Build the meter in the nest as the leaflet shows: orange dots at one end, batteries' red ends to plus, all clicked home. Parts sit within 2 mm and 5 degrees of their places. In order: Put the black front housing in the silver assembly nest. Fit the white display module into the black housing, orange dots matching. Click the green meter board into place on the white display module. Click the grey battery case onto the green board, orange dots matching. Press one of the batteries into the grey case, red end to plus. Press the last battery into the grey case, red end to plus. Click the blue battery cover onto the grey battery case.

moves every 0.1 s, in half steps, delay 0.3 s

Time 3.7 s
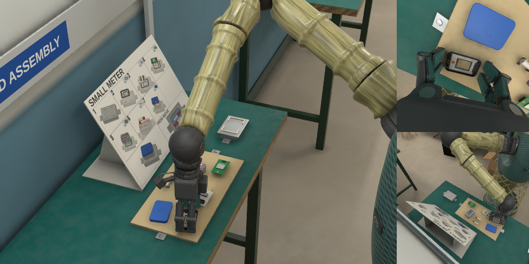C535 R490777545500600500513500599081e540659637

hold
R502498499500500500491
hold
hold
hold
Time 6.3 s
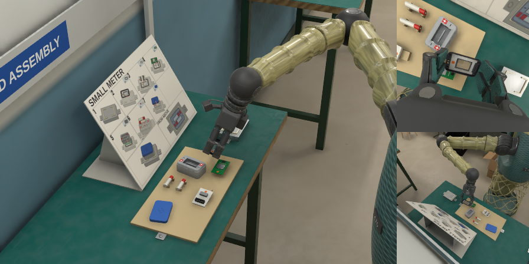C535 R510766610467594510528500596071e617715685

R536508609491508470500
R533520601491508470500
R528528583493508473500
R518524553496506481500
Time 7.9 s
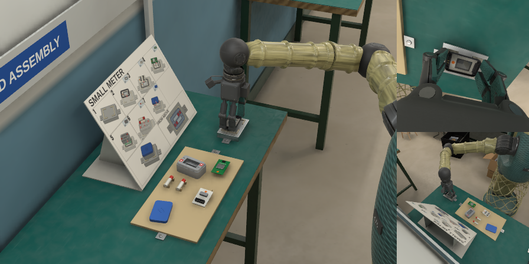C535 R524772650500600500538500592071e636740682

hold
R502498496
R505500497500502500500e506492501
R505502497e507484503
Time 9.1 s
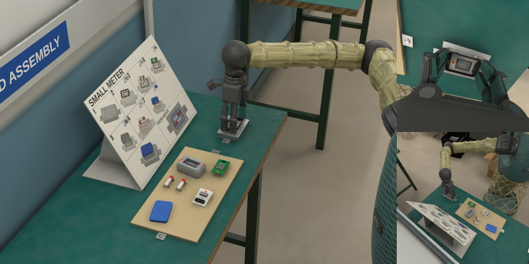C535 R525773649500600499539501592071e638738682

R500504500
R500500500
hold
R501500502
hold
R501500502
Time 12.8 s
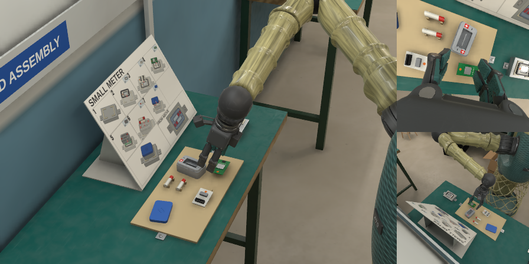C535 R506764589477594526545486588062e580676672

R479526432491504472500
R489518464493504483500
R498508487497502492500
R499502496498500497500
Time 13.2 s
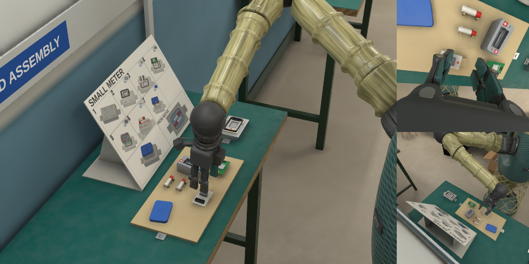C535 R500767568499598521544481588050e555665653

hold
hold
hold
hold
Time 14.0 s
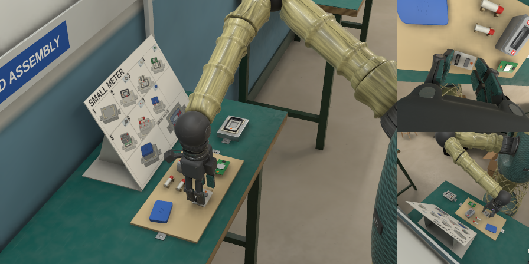C535 R498770563508598518544480588050e548665648

hold
R500506500501500502494
R502514499503502501500
R502518499
R501518497
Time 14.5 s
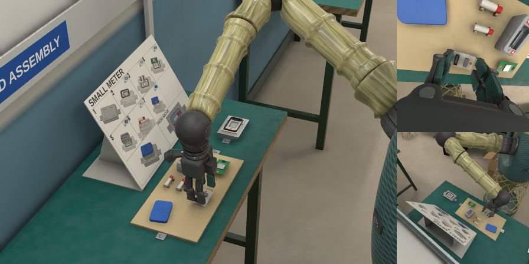C535 R499770564508598518544480588050e549665649

R502512499
R500506500
hold
hold
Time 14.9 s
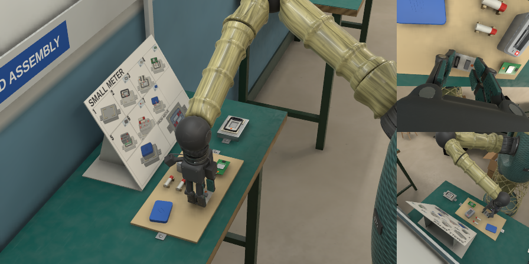C535 R499774564508598519544479587044e547666648

R499498498500500500481
hold
hold
R502500499
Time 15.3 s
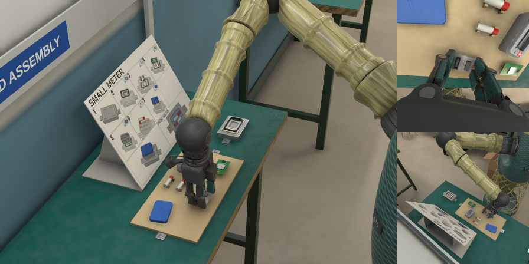C535 R499775564508598519544479587044e547667648

hold
hold
hold
R500490500
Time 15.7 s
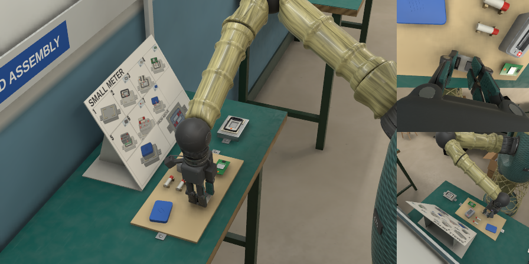C535 R499774564508598519544479587033e547666647

R502480503500496500500
R506460515499478503500e532496524
R510448532499458503500e552498540
R516456552503440505500e568504553
R521474566507428507500e579518562
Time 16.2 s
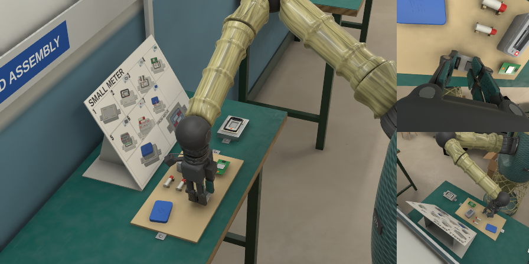C535 R499771564507598519541480589033e550666650

R521488573513424508500e584534566
R521494576516422509500e591542564
R521500576518422505500e597550562
R522500574520424501500e600560560
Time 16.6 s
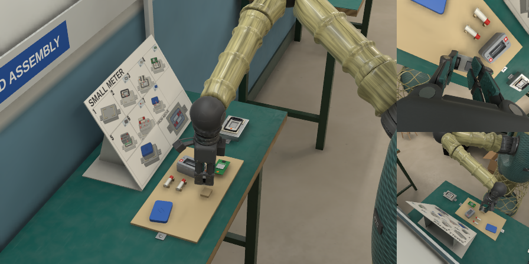C535 R502764575495598521504479598033e563667660

R522500574521426495500e602570556
R523498572519428489500e599580548
R523500569517432486500
R521500568517434486500
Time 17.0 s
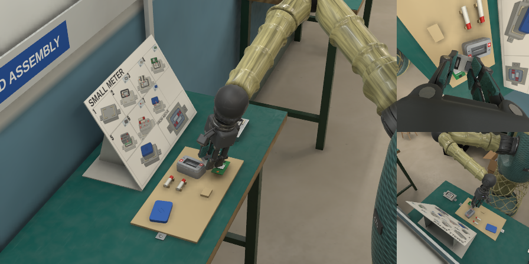C535 R507763593476594525445466576033e590683677

R521500568517432486500
R521500568517432486500
R521500568516434484500
R521500566514436481500
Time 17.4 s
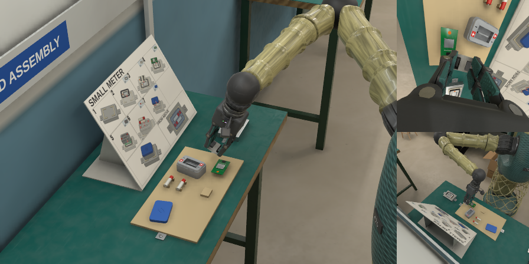C535 R511763607473593523415465540033e607699683

R520500564511434478500
R521500566509432474500
R522500567504432471500
R522502570500430468500
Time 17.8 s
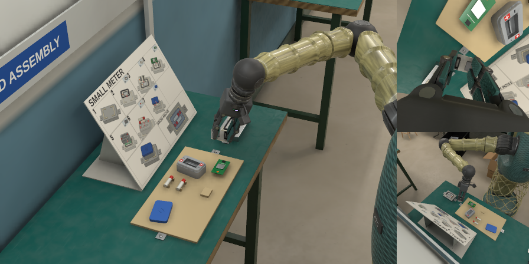C535 R517763624474595517404477483033e628728684

R522504570497428471500
R521514566495428475500
R519524560494432477500
R514526541495450486500
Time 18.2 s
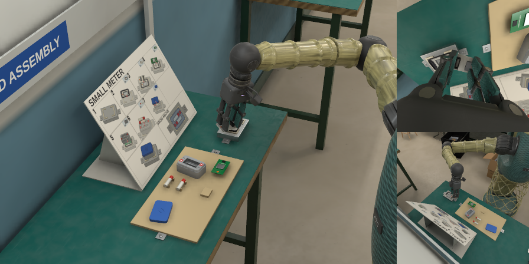C535 R521763637486599509420494441033e633735683

R508516521497472492500
R502506506501488497500
R499500498500496500500
hold
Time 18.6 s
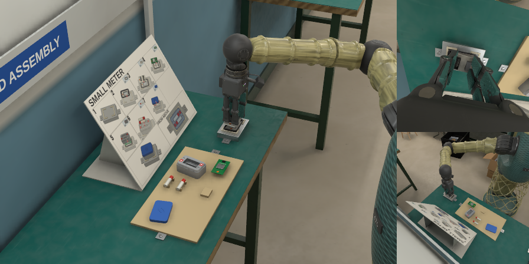C535 R526769650499600500458500409033e638738682

hold
hold
hold
hold
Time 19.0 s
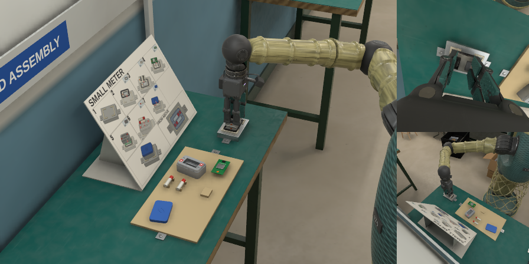C535 R526769650500600500461500408033e638738682

R501500497
hold
hold
hold
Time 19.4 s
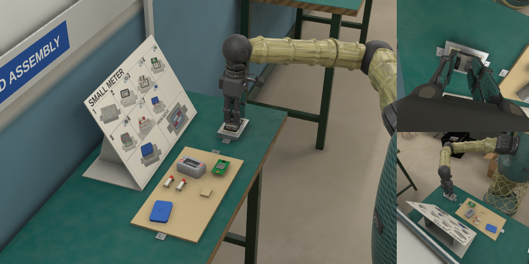C535 R526769650500600500461500408033e638738682

R500500500
R500502500
R500506500
R500508500
R501510497
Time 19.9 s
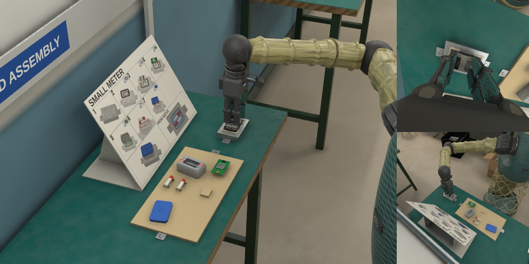C535 R526769650500600500461500408033e638738682

R501508497
R502504499
R500502500
hold
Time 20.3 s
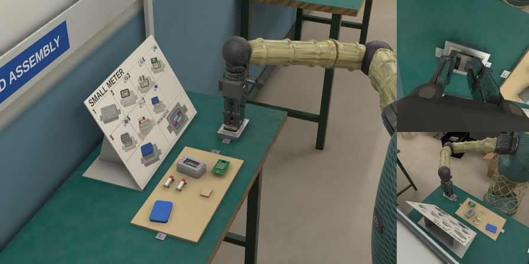C535 R526772650500600500461500408033e638738682

hold
R499500498500498500500
R502498499500498500513
R502498499
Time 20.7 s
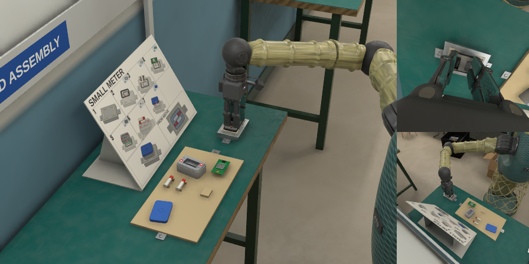C535 R526772650500600500461500408033e638738682

hold
R499498498
hold
hold
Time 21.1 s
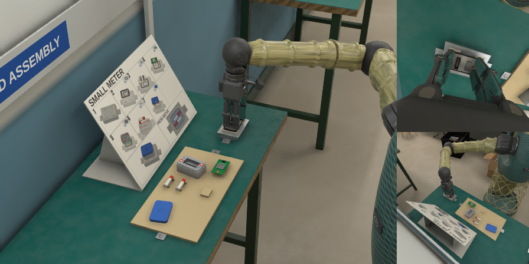C535 R526772650500600500461500408046e638738682

hold
R501490497501502502500
R498480494502506503503
R495472482507520514500
R489468464514536527500
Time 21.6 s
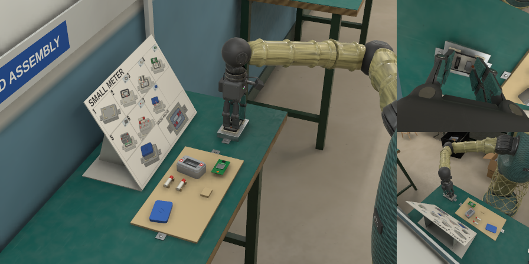C535 R526771650500600500461500408046e638738682

R485478440515552539500e508524494
R481490423510564542503e495514496
R481496416500566534500e479488505
R481498416490564524500e454458510
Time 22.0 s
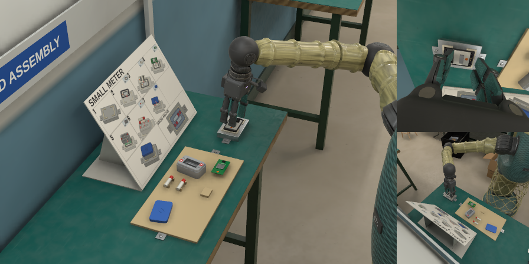C535 R524766645486599509443499418049e639739682

R481502416483564517500e440436515
R479500417480564514500e428412516
R483500419476562504500
R485500425474558494500
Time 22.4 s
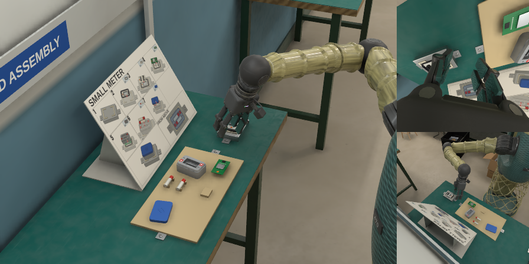C535 R519765627471594519413482454052e634736683

R487502431471554486500
R487508436471554479500
R489512442472554473500
R492512457477540477500
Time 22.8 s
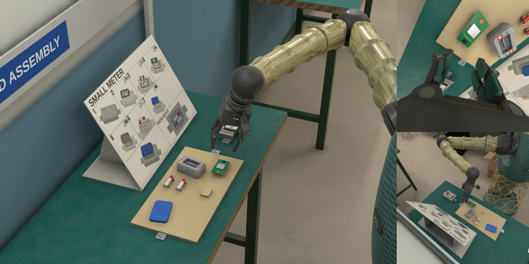C535 R515766608480597514402479507052e612705684

R496510476484522484500
R499506491492510491500
hold
R499498498499500498500
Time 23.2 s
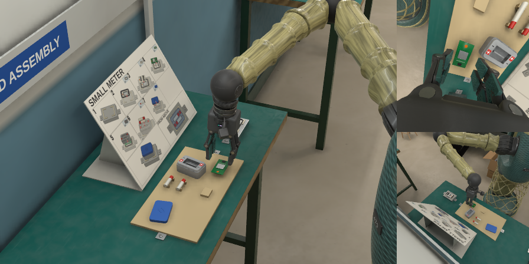C535 R513768599497600503407496536052e600690681

hold
hold
hold
hold
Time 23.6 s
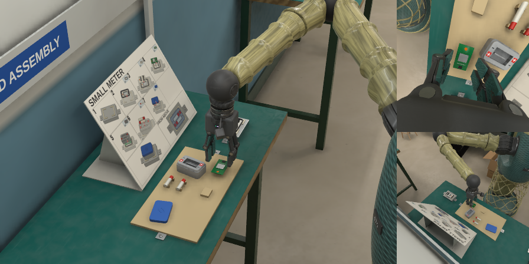C535 R513768598500600500408500538052e598689680

R502510499500500500490
R503522498
R503526498500502500500
R502524499
R500516500
